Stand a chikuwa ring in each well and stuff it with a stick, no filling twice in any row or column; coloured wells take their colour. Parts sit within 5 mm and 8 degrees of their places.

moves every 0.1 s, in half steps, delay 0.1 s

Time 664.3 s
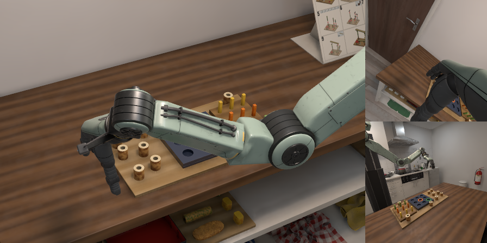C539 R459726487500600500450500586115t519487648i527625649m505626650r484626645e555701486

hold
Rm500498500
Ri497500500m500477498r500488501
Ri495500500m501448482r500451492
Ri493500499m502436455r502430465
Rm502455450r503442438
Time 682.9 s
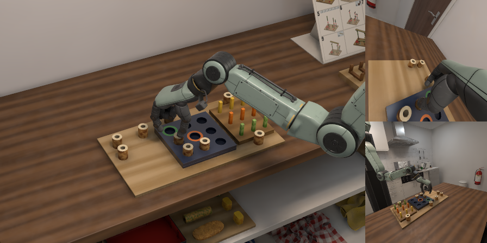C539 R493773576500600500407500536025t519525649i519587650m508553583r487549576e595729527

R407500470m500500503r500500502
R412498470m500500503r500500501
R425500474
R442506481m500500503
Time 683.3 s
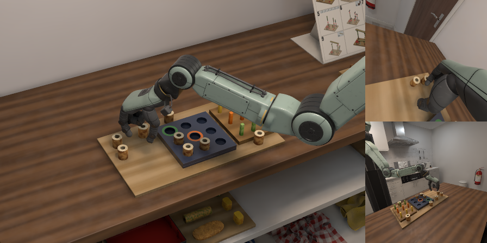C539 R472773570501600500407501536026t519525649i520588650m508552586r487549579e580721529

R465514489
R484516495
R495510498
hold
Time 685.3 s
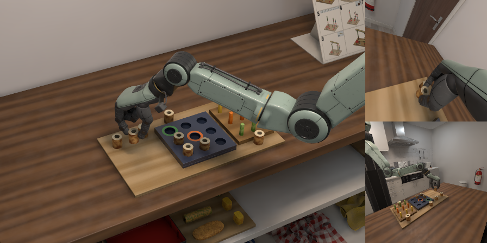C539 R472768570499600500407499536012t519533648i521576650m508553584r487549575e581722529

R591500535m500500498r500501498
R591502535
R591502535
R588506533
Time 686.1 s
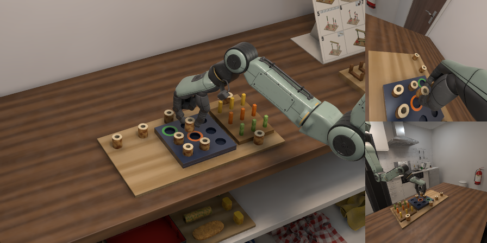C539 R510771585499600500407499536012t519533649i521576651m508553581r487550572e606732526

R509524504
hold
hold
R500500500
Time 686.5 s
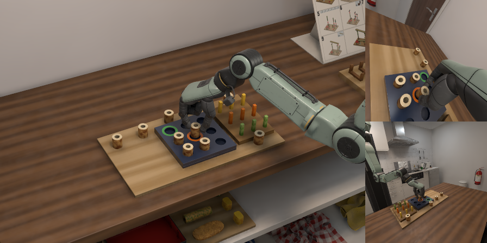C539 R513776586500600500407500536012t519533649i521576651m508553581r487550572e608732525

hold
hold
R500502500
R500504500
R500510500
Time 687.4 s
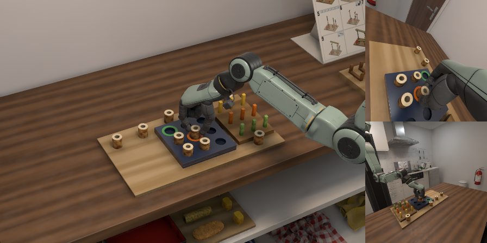C539 R513779586500600500407500536012t519533649i521576651m508553581r487550572e608732525

hold
hold
R500500500t501505499i500495499r500501499
R500502500t500502500i500498500r500500499
Rt500499500i500501500r500499500
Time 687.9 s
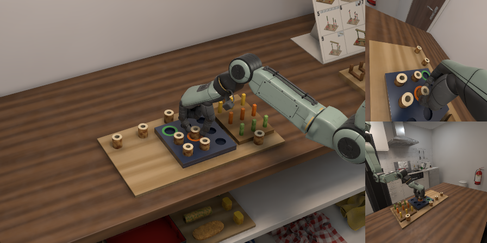C539 R513779586500600500407500536012t519533649i521576651m508553581r487550572e608732525

R500502500r500499501
Rt500499500
R500494500t500499500i500501500
R497474499t500497500i500503500
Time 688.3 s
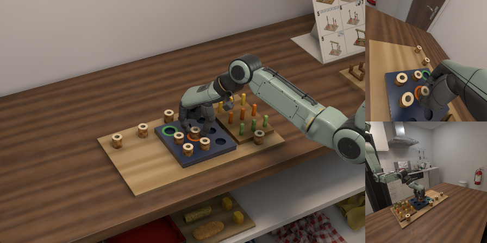C539 R513780586500600500407500536014t519532649i521577651m508553581r487549572e608732525

R487458498t500494499i499508499m500500503r500500502
R453466493t500492499i498510499r500500505
R415484489t500495500r500499506
R398496486t500499500i499503500m500500503
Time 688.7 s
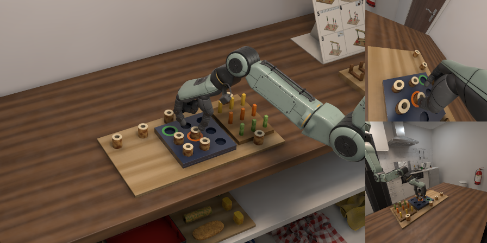C539 R508773586500600500407500536023t519526648i520585650m508553583r487549574e604731526

R393500487r500500503
R395498486m500500503
R395498486m500500503
R398498486
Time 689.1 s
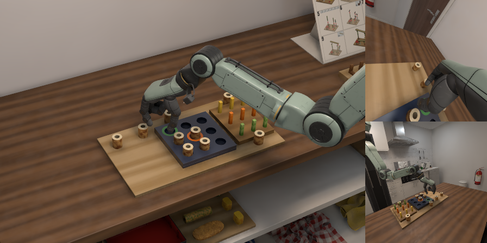C539 R485773582501600500407501536026t519525648i519588650m508552586r487549579e588724532

R400500487m499500503
R413502490
R432504491
R460512494
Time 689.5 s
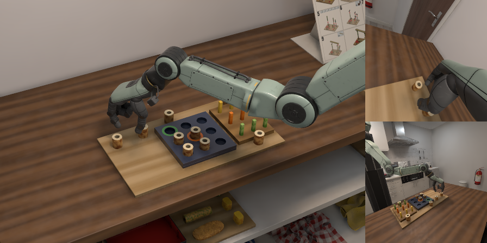C539 R463773579501600500407501536026t519525648i519588650m508552589r487549580e570713536

R483518498
hold
hold
R502502499
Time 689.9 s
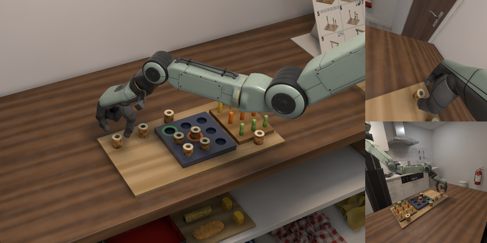C539 R457775578500600500407500536026t519525648i519588650m508552589r487549580e565709536

hold
R500502500t500501500i500498500
R501512502t500504500i500495500
R501522502
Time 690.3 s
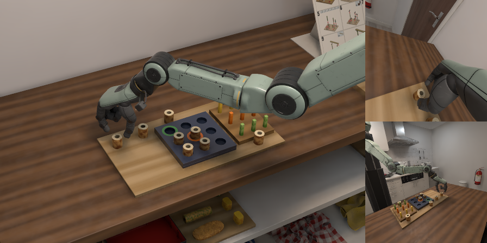C539 R457776578500600500407500536026t519525648i519588650m508552589r487549580e565709536

R501524502t500504500i500495500
R500524500t500503500i501495500
R500518500t500503500i501494500
R500508500t500503500i501494500
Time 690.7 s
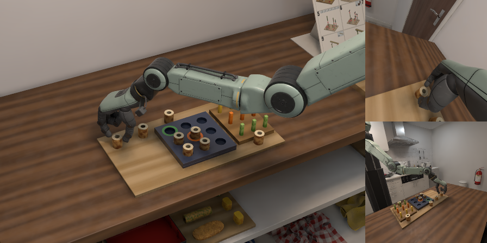C539 R457781579500600500407500536018t519530648i520582650m508552589r487549580e564708537

R500504500t500503500i500495500
R502498499t500503500i500495500
R504480500t500501500i500498499
R511460503t501504499i501495498m500500497r500500498
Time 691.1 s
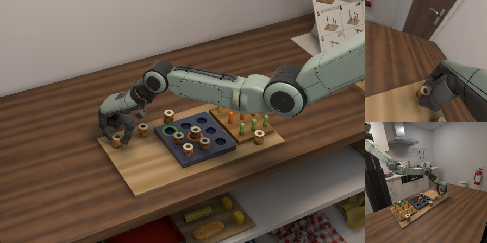C539 R458782578500600500407500536013t519532649i521577651m508552590r487549580e564708537

R533452512t500504499m501500496r500500496
R553454519t500506499i500495499
R572468525m500500496r500500496
R587484531m500500496r500500497
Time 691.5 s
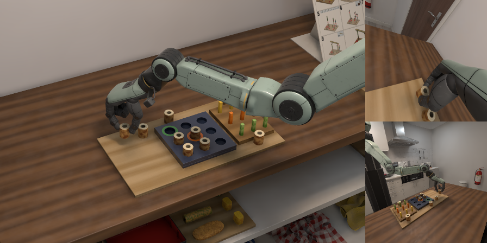C539 R464772581500600500407500536013t519532648i521576650m508552586r487549576e572714536

R594498532i501495499m500500496r500500497
R594504532
R583510528m500500498r500501498
R567518523
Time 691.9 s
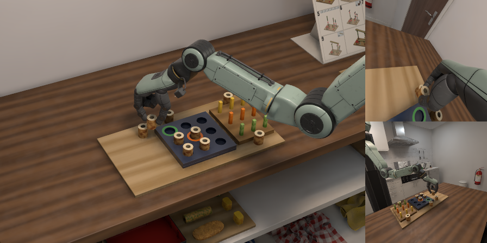C539 R484770588499600500407499536012t519533649i521576650m508553582r487549573e586723535

R544524515
R522526507
R506516503
hold
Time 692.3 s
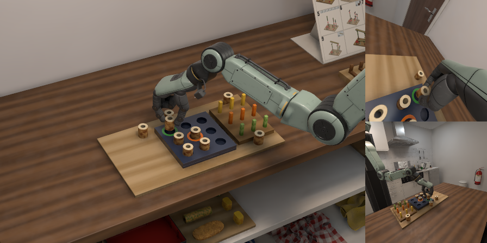C539 R495775591500600500407500536012t519533649i521576650m508553581r487550571e593726534

hold
R502500499
R500504500
R500506500
R500510500
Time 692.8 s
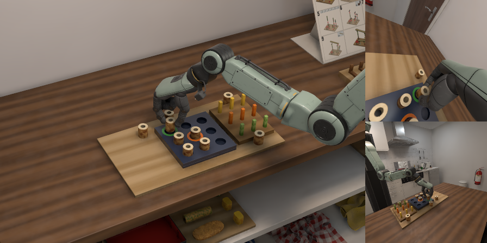C539 R495776591500600500407500536012t519533649i521576650m508553581r487550571e593726534

R500514500
R500512500
R500510500
hold
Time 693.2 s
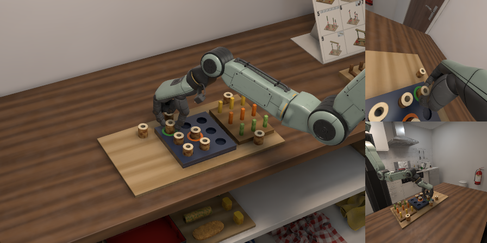C539 R495779592500600500407500536012t519533649i521576650m508553581r487550571e593726534

R500502500
hold
hold
R500500500t501503499i500497499
R500502500t500501500i500499500
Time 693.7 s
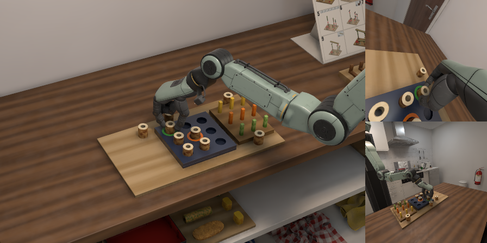C539 R495780592500600500407500536012t519533649i521576650m508553581r487550571e593726534

Rt500499500i500501500
R500502500
R500500500t500499500i500501500
R500494500t500499500i500501500
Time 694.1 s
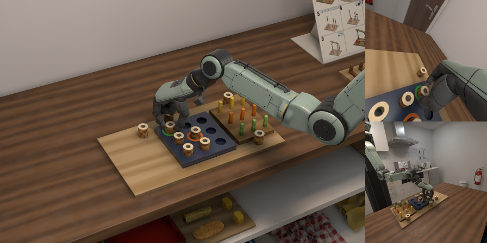C539 R495780592500600500407500536014t519531649i521577650m508553581r487550571e593726534

R497476499t500497500i500503500
R488458499t500494500i499508500m500500503r500499502
R456462498t500493500i498509500r500499505
R424476497t500496500r500499506
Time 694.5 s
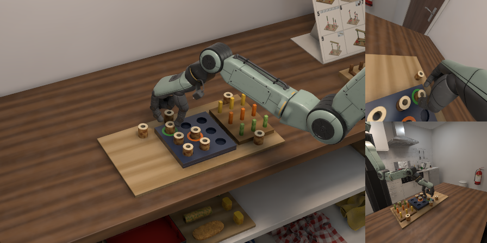C539 R492774591500600500407500536021t519527649i520583650m508552582r487549573e592726534

R419494498m500500503r500500505
R433508497i500501500r500500503
R461516498m500500503r500500502
R484518500m500500503
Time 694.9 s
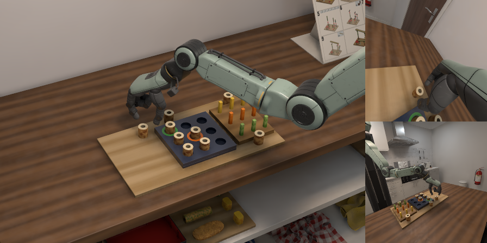C539 R476774591501600500407501536026t519524649i519588650m508552585r487549579e580718538

R497512499
Rm499500503
hold
hold
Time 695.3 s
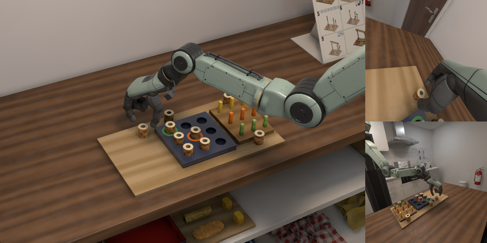C539 R475776590500600500407500536027t519524649i519588650m508552589r487549579e578717539

R501512502t500502500i500497500
R501522502t500505500i500494500
R500526500i500494500
R498524501t500504500i500493500
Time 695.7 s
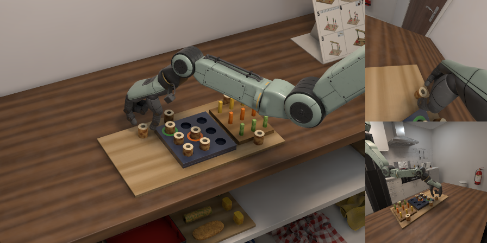C539 R475779591500600500407500536022t519527649i520584650m508552589r487549579e578717539

R500516500t500504500i501493500
R500508500t500504500i501493500
R502504499t500504500i501493500
R502500499t500501500i500498500
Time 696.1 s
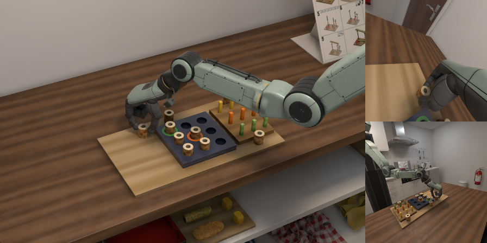C539 R475782591500600500407500536014t519532649i521577651m508552590r487549579e578717539

R503482501t500503499i500495498m500500499r500500499
R506462503t501505499i501494498m500500496r500500497
R526444507t501507499i501494499r500500496
R550438509i501495499m500500496
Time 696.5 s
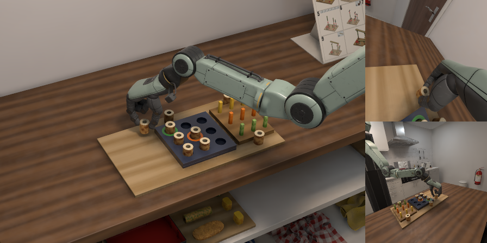C539 R477776591500600500407500536013t519531649i521575650m508552587r487549577e579718539

R572454516m500500496r500500497
R585478520r500500497
R590500520m500500496r500501497
R585512518
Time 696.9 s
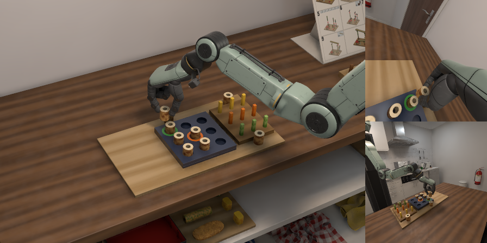C539 R493768595499600501407499536012t520532649i521575650m508553583r487549573e589724537

R566524513
R546534510
R523532506
R508524502
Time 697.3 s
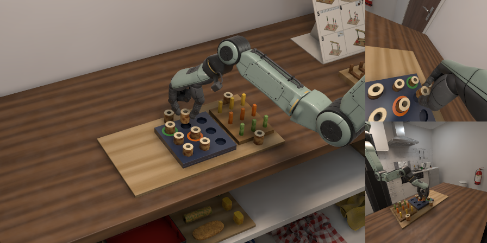C539 R506774598500600500407500536012t520532649i521575650m508553581r487550572e599728534

R503512501
hold
hold
hold
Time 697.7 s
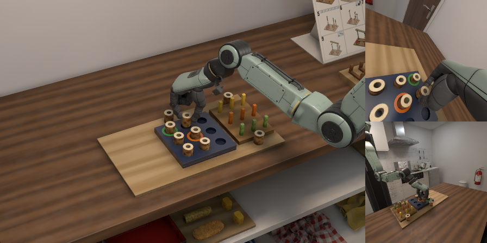C539 R507776598500600500407500536012t520532649i521575650m508553581r487550572e600728534

R498502501
R498506501
R498510501
R500512500
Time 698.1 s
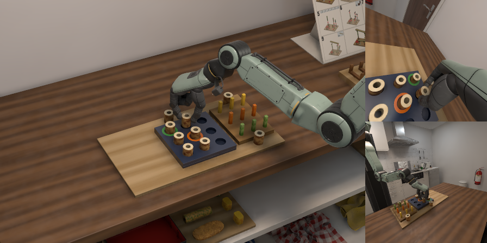C539 R506777598500600500407500536012t520532649i521575650m508553581r487550572e599728534

R500512500
R500510500
R500506500
hold
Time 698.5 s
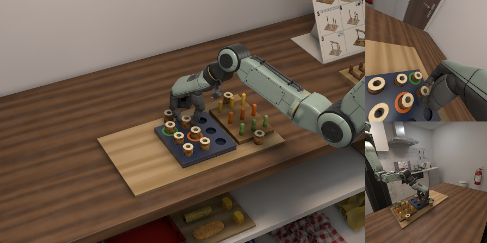C539 R506779598500600500407500536012t520532649i521575650m508553581r487550572e599728534

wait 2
Rt500503499i500497499
R500502500t500501500i500499500
Rt500499500i500501500
R500502500t500499500
Rt500499500i500501500
